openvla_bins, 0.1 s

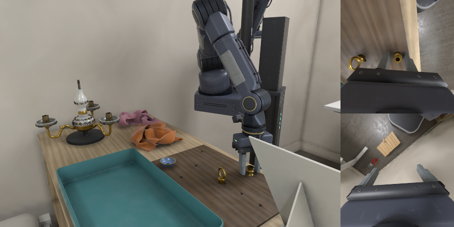R 538 -413 1586, 2 96 29, -100 1 4, 110. L 255 178 778, 2 96 29, 97 -9 22, 42. Base. Camera 430, -2 -96 -29

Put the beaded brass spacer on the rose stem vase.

128 128 128 128 128 128 255 128 128 128 128 128 128 4 128 128 128
